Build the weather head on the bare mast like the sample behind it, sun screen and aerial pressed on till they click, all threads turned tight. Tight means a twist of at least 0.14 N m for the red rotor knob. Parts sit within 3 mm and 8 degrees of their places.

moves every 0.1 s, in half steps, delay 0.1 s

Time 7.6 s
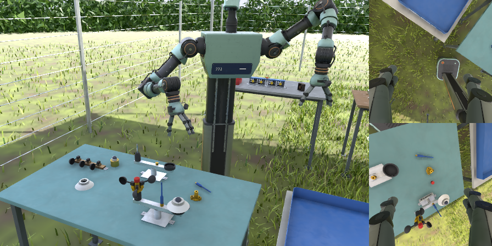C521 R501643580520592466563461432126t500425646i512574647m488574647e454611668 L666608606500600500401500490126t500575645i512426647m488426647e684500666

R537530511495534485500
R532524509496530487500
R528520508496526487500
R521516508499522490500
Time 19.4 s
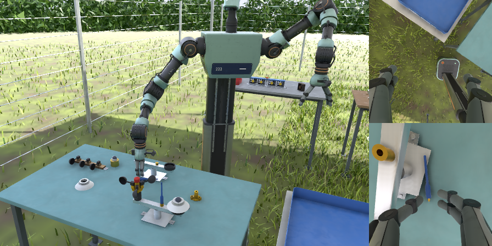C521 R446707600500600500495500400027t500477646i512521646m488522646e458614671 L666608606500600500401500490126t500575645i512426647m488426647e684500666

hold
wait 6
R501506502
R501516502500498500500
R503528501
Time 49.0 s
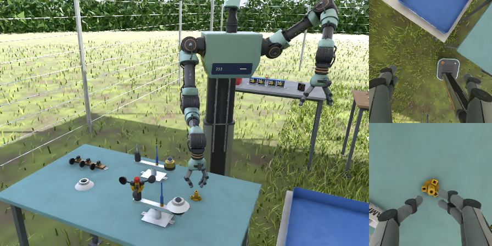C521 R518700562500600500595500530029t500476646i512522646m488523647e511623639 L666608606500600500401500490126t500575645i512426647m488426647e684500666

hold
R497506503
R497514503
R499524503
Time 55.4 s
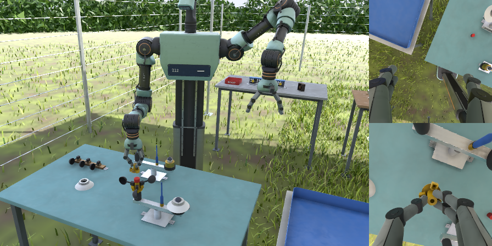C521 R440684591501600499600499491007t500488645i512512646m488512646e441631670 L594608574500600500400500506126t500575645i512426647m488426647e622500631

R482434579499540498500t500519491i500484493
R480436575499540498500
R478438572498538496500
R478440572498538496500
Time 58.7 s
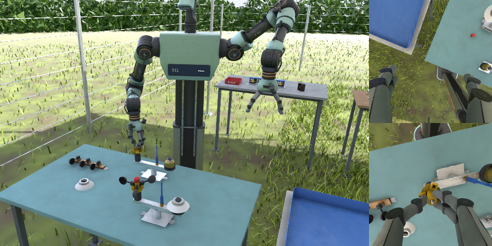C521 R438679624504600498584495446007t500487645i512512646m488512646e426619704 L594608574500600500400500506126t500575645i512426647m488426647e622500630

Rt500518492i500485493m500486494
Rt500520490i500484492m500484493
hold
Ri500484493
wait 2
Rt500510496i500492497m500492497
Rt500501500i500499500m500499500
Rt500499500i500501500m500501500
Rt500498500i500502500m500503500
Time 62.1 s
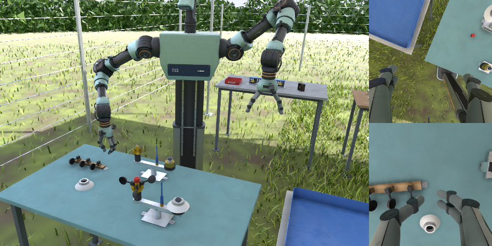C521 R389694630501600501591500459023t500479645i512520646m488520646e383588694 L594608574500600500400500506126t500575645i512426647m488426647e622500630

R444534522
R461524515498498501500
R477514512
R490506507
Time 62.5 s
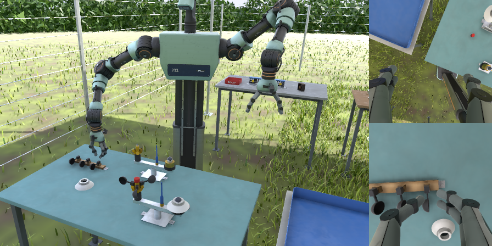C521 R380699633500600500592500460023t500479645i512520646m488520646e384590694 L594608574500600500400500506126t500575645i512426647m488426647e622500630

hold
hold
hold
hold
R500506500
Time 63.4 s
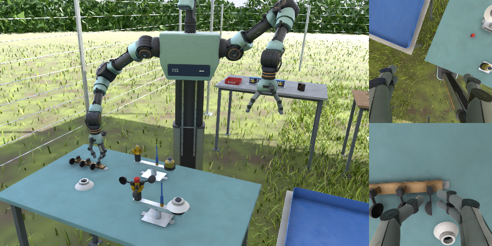C521 R379704633500600500592500460023t500479645i512520646m488520646e388597694 L594608574500600500400500506126t500575645i512426647m488426647e622500630

R501532502t500504500i500497500m500496500
R501522502t500505500i500496500
R501514502t500505500m500496500
Rt500505500i500496500m500496500
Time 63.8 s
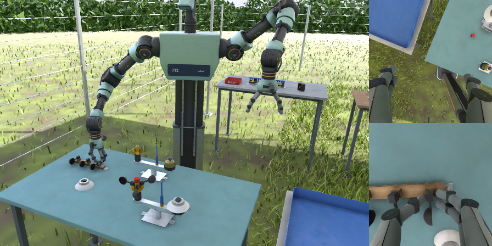C521 R379710633500600500592500460017t500483645i512517646m488517646e393602694 L594608574500600500400500506126t500575645i512426647m488426647e622500630

Rt500505500i500496500m500496500
Rt500499500i500496500m500496500
Rt500499500i500496500m500495500
Ri500501500m500495500
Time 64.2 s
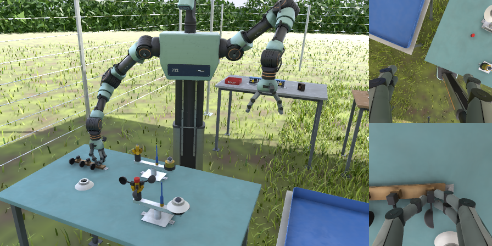C521 R379711633500600500592500460011t500484646i512514647m488512646e393603694 L594608574500600500400500506126t500575645i512426647m488426647e622500630

Rm500495500
Rm500495500
Rt500501500i500499500m500497500
Rt500506498i500496499m500497498
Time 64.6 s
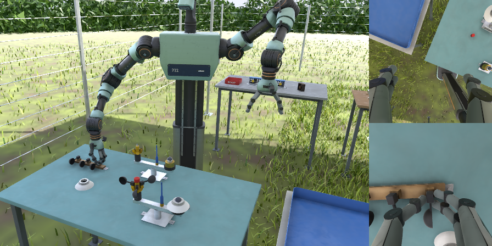C521 R379711633500600500592500460010t500484646i512515647m488508647e393603694 L594608574500600500400500506126t500575645i512426647m488426647e622500630

R501492502t500510496i500493498m500495497
R501484502
R501472502t500510496i500493498m500493497
R505460502500502500500t500511496i500492497m500491496
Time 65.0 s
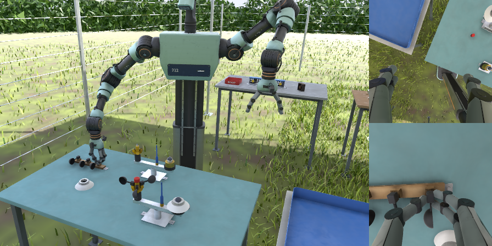C521 R379709633500600500592500460007t500486645i512513646m488508646e391600694 L594608574500600500400500506126t500575645i512426647m488426647e622500630

R530452496500522500500
R556450492500544500500
R580452489499562503500t500511495
R591454490499574503500
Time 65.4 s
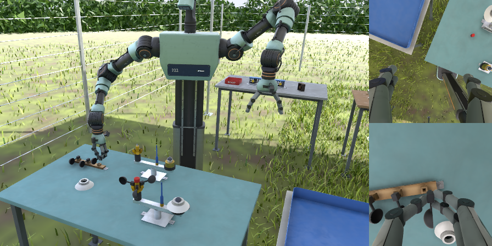C521 R389698631499600500578501438007t500487645i512513646m488508646e387593696 L594608574500600500400500506126t500575645i512426647m488426647e622500630

R598452491498586501500
R597450492497590499500t500512495i500490496m500490495
R597444492496596500500t500514494i500489496m500488495
R595442492496596502500t500515493i500487495m500487494
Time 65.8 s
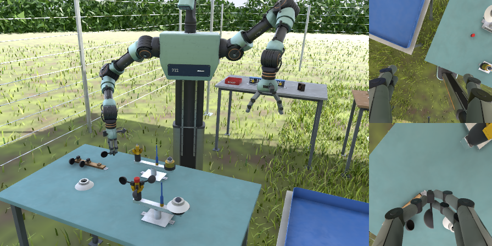C521 R407689630498600499534500406006t500487645i512513646m488508646e392597700 L594608574500600500400500506126t500575645i512426647m488426647e622500630

R593442493496594502500
R590444492496590500500i500488495
R577456493497568499500
R557472494498540501500t500513494i500489496m500489495
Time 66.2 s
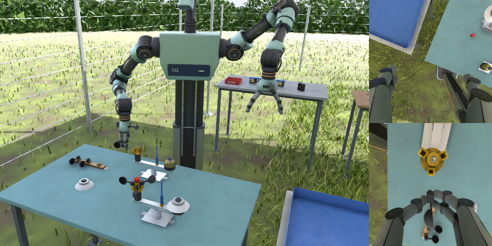C521 R427677627496600498466497406006t500487645i512513646m488508646e410611705 L594608574500600500400500506126t500575645i512426647m488426647e622500630

R534488496500516500500t500512495i500491496m500490496
R520496499500506500500t500510496i500492497m500491497
R507500501m500491496
hold
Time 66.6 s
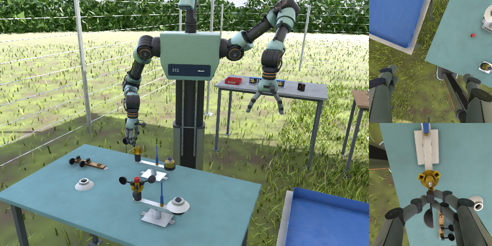C521 R432675627496600498459497409006t500487645i512513646m488508647e421617706 L595608574500600500400500506126t500575645i512426647m488426647e622500630

R499500503
hold
hold
hold
hold
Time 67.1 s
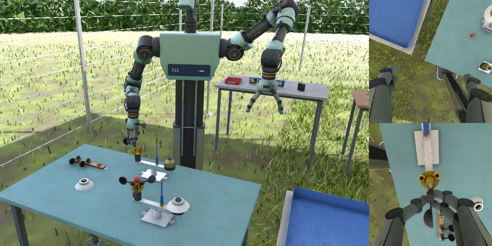C521 R433676627496600498459497409006t500487645i512513646m488508646e422617706 L594608574500600500400500506126t500575645i512426647m488426647e622500630

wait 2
R498502501
R500508500499498503500
R500514500
R500516500
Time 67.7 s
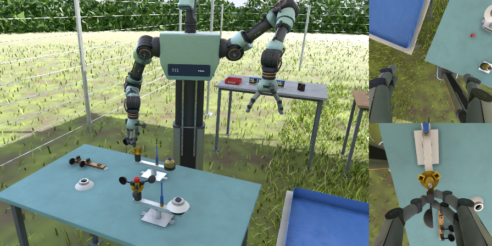C521 R432677626495600498460496408006t500487645i512513646m488508646e424618706 L594608574500600500400500506126t500575645i512426647m488426647e622500630

R498518501
R499520503
R501518502t500511495i500491496
R502520504t500512495i500489496m500489496
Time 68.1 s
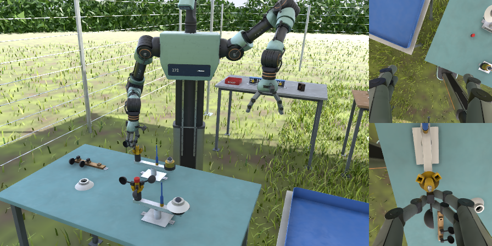C521 R432680626494600498460496408006t500487645i512513646m488508646e426618706 L594608575500600500400500506126t500575645i512426647m488426647e622500630

Rt500514494m500488495
Rt500513494i500490496m500490495
Rt500511495i500492497m500492497
Rt500513494i500491496m500491496
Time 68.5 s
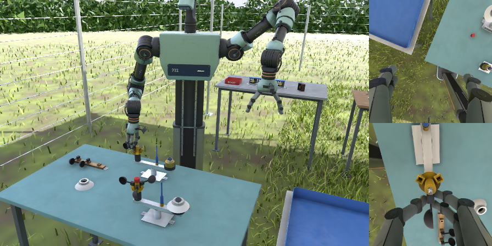C521 R432682626494600498460496408006t500487645i512513646m488508646e427619706 L594608574500600500400500506126t500575645i512426647m488426647e622500630

Rt500514494i500489496m500490496
Rt500516493i500488495m500488495
Rt500512495i500491497m500491497
Rt500504499i500497499m500497499
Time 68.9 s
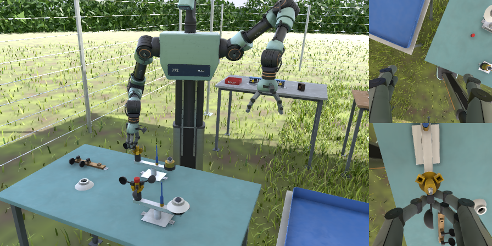C521 R432682626494600498460496408006t500487645i512513646m488508646e427619706 L594608574500600500400500506126t500575645i512426647m488426647e622500630

Rt500499500i500501500m500501500
R501498502t500498500i500502500m500502500
Rt500497500i500503500m500503500
Rt500496500i500504500m500504500
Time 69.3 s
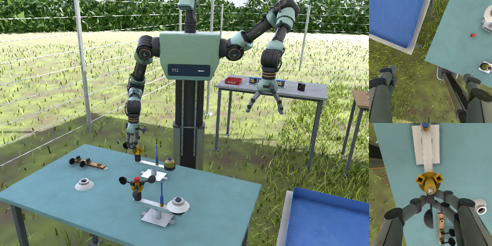C521 R432682626494600498460496408010t500485645i512515646m488510646e427619706 L594608574500600500400500506126t500575645i512426647m488426647e622500630

Rt500494500i500505500m500511500
Rt500496500i500503500m500512500
Ri500502500
Rm500503500
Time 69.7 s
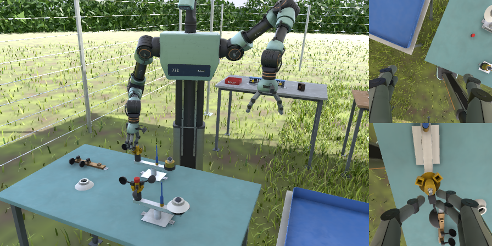C521 R432682626495600498460496408023t500480645i512519647m488520646e427619706 L594608574500600500400500506126t500575645i512426647m488426647e622500630

Rm500499500
R498496501
R498492501
R499486503
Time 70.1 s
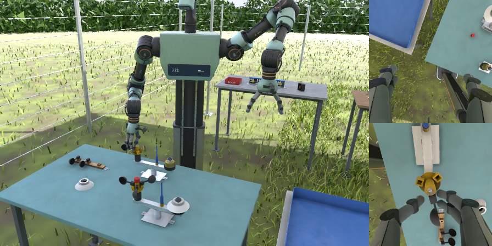C521 R432681626494600498460496408024t500479645i512520647m488521646e427619706 L594608574500600500400500506126t500575645i512426647m488426647e622500630

R499474503
R497464504
R485452505502496504500
R470446506504488507500
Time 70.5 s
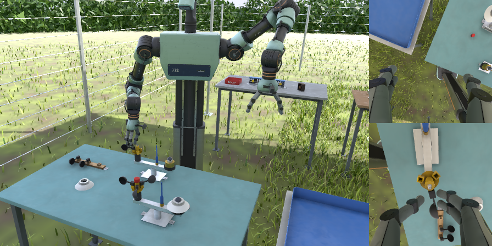C521 R431675627494600498461496408024t500479645i512520647m488520646e421617706 L595608574500600500400500506126t500575645i512426647m488426647e622500630

R448458499505474511500
R434478493505458511500
R424500491506442508500
R420520493509430504500
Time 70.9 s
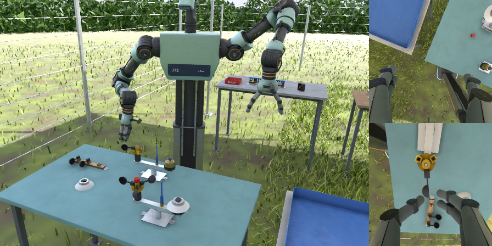C521 R419669625487599499489498401024t500479645i512520647m488520646e398605700 L594608574500600500400500506126t500575645i512426647m488426647e622500630

R415540500513416498500
R411552509516408492500
R409556519515414486500
R405558525512420483500
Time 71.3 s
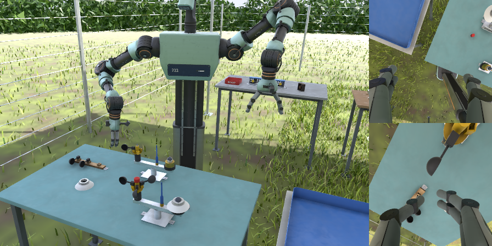C521 R398681627493600503554507416024t500479645i512520647m488520646e381586692 L594608574500600500400500506126t500575645i512426647m488426647e622500630

R404556528506430486500
R402554532503436487500
R398550538497444490500
R396548542495452494500
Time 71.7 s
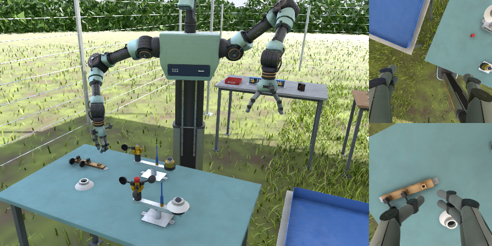C521 R377692634500600503585501447024t500479645i512520647m488520646e376578689 L594608574500600500400500506126t500575645i512426647m488426647e622500631

R408540540495464498500
R427532537496474500500
R448522526496484502500
R466516517
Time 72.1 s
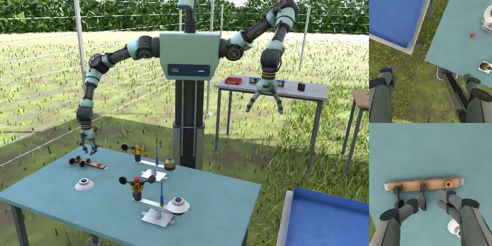C521 R363699640500600500592499461024t500479645i512520647m488520646e378581691 L594608574500600500400500506126t500575645i512426647m488426647e622500630

R484508508
R496504506500498500500
hold
hold
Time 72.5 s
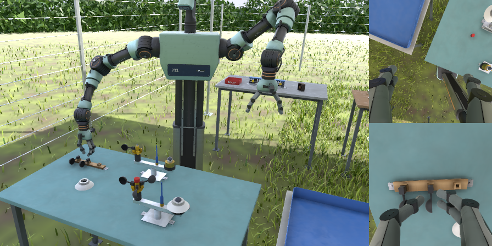C521 R361700641500600500592499462024t500479645i512520647m488520646e379582691 L594608574500600500400500506126t500575645i512426647m488426647e622500630

hold
hold
R500504500
R500514500501502502500
R501526502
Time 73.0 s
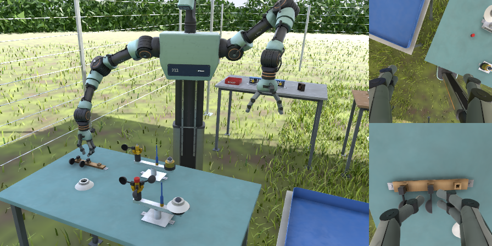C521 R361702641500600500592500461024t500479645i512520647m488520646e380585692 L594608574500600500400500506126t500575645i512426647m488426647e622500630

R501534502
R503536501
R503532501t500504500i500496500m500496500
R501522502t500505500i500495500
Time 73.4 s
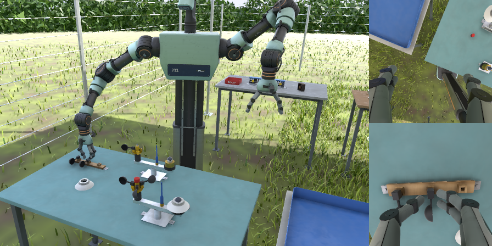C521 R361710641500600500592500461020t500481645i512518647m488519646e386595692 L594608574500600500400500506126t500575645i512426647m488426647e622500630

R501514502i500495500m500495500
Rt500505500i500495500m500495500
Rt500505500i500495500m500495500
Rt500502500i500495500m500495500
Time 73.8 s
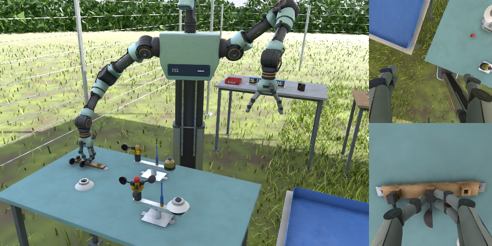C521 R361711641500600500592500461011t500486646i512514647m488514646e388597692 L594608574500600500400500506126t500575645i512426647m488426647e622500630

Rt500499500i500500499m500495500
Ri500500499m500495500
Rm500495500
Rm500495500
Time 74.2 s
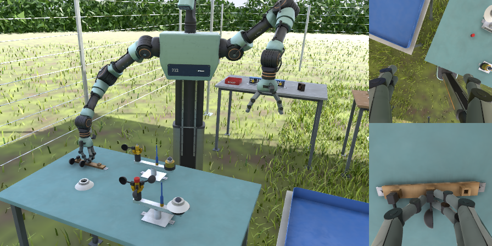C521 R361711641500600500592500461010t500484646i512514647m488509647e388597692 L594608574500600500400500506126t500575645i512426647m488426647e622500630

Rt500504498i500498499m500498499
Rt500511496i500493498m500494497
R501492502t500517493i500488496m500490495
R501484502t500517493i500487495m500488494
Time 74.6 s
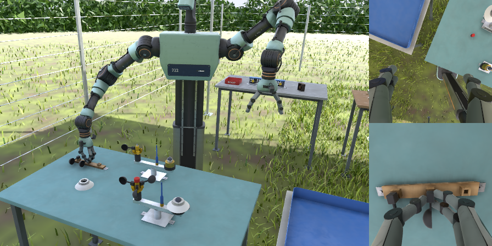C521 R361710641500600500592500461007t500487645i512513646m488508647e387597692 L594608574500600500400500506126t500575645i512426647m488426647e622500630

R501472502i500487495m500487494
R504462500
R525454492502500495500
R551452481502498490500
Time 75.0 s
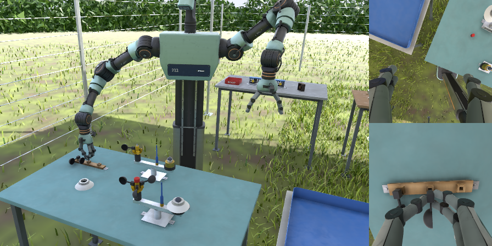C521 R363704640501600501592500461006t500487645i512513646m488508646e382589692 L594608574500600500400500506126t500575645i512426647m488426647e622500630

R573456468504494487500
R588462458506488486500
R594466450507484487500
R593466453505482488500
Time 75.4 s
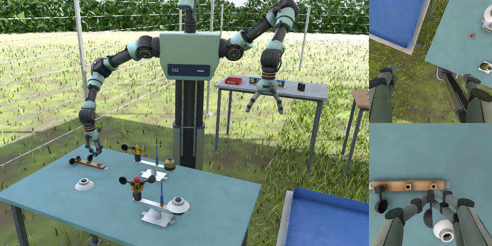C521 R383695630510599506595492469006t500487645i512513646m488508646e381587690 L594608574500600500400500506126t500575645i512426647m488426647e622500630

R594462455504480491500
R596458456505478493500
R594456459503476496500
R595452461501476497500
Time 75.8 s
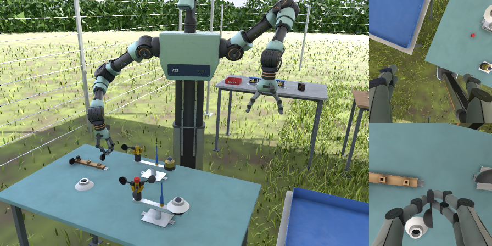C521 R402686621513599510598489485006t500487645i512513646m488508646e387597689 L594608574500600500400500506126t500575645i512426647m488426647e622500630

R591448467498476501500
R593444471495476503500
R592442478492478506500
R592444487490482507500
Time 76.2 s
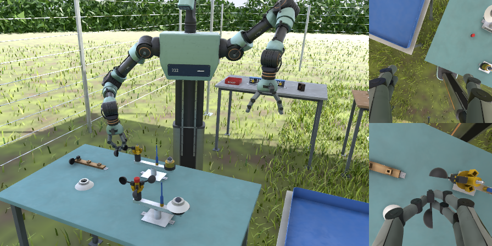C521 R419676616509599509600491500006t500487645i512513646m488508646e398610688 L594608574500600500400500506126t500575645i512426647m488426647e622500630

R590452497486486507500
R583468505483490506500
R565496510486492503500
R543520510492496502500
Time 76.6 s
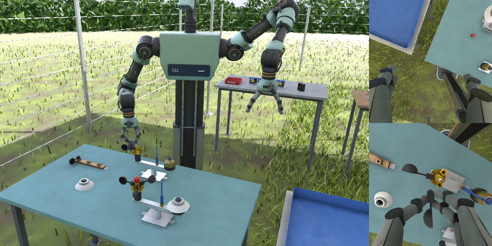C521 R437671616504600498599496509006t500487645i512513646m488508646e420622694 L595608574500600500400500506126t500575645i512426647m488426647e622500630

R523530506496496500500
R511528504
R502516504498498501500i500486494
R499506503
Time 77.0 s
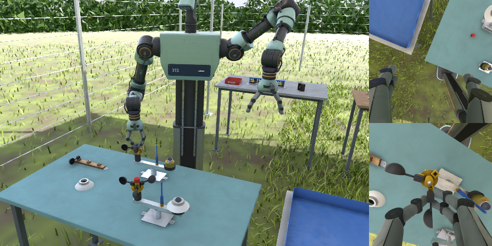C521 R439675616504600497599497511006t500487645i512513646m488508646e430624697 L594608574500600500400500506126t500575645i512426647m488426647e622500630

hold
hold
hold
hold
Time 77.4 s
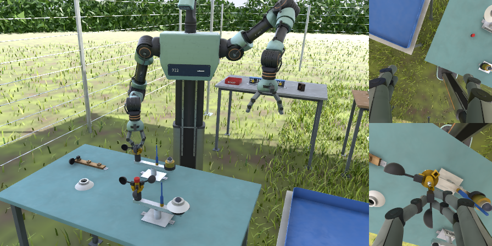C521 R439675616504600497599497511006t500487645i512513646m488508646e430624697 L594608574500600500400500506126t500575645i512426647m488426647e622500630

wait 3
R499498503500498500500
R499500503500494500500
R501500502500488500500
R502500504500484500500
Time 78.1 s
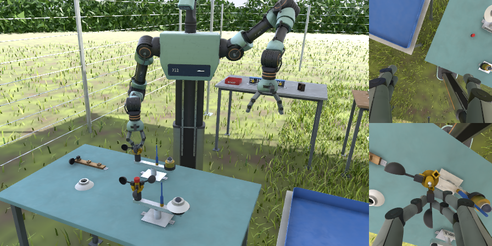C521 R439676616504600497599497517006t500487645i512513646m488508646e430624697 L594608574500600500400500506126t500575645i512426647m488426647e622500630

R504498503500482500500
R504498503498482501500
R502498504498486501500
R501498506500490500500
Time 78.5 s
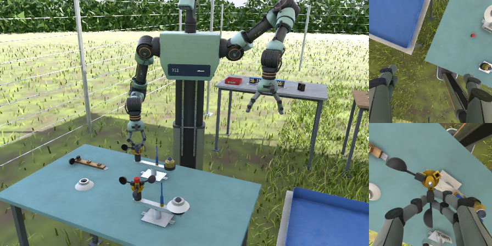C521 R440675616504600497596497528006t500487645i512513646m488508646e432624697 L594608574500600500400500506126t500575645i512426647m488426647e622500630

R500498504
hold
hold
hold
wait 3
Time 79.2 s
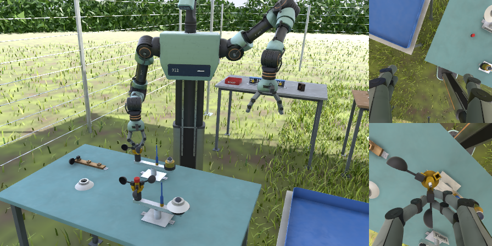C521 R440675617504600497596497529006t500487645i512513646m488508646e432624697 L594608574500600500400500506126t500575645i512426647m488426647e622500630

hold
R499504503t500515494m500486493
R499510503497498499500
R501514502
R499518503499500498500
R499520503500504500500
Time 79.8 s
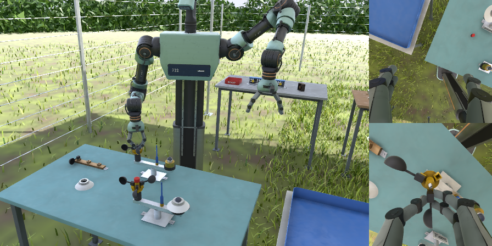C521 R440678617505600496595497530006t500487645i512513646m488507646e432624698 L594608574500600500400500506126t500575645i512426647m488426647e622500630

R496520502500508500500
R498516501500510500500
R496510502500508500500
R498506501500506500500
